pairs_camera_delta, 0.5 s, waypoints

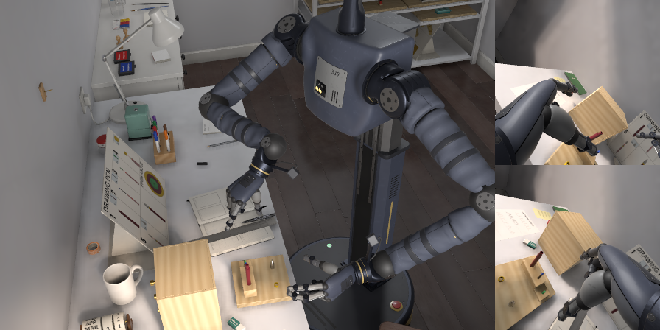R -11 152 1533, -7 85 53, -75 31 -59, 72, tips 15 -12 123, 15 105 124, 6 44 74, -10 40 66, -21 39 60. L 134 280 1402, -90 -13 42, 41 -59 70, 96, tips 15 12 123, 23 -106 124, 6 -106 125, -10 -40 66, -21 -39 60. Base. Camera 1268, -6 -78 -62

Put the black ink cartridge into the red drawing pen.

R: position x=+1 y=+19 z=+15 thumb thumb_x=+0 thumb_y=+0 thumb_z=+0 index index_x=+0 index_y=+0 index_z=+1 middle middle_x=+0 middle_y=+0 middle_z=+0 ring ring_x=-1 ring_y=+0 ring_z=+0 little little_x=+0 little_y=+0 little_z=+0 | L: position x=+1 y=+19 z=+15 thumb thumb_x=+0 thumb_y=+0 thumb_z=+0 index index_x=-1 index_y=+0 index_z=+0 middle middle_x=+0 middle_y=+0 middle_z=+0 ring ring_x=+0 ring_y=-1 ring_z=+1 little little_x=+1 little_y=+0 little_z=+0 | base forward=+0 left=+0 turn_left=+0.0
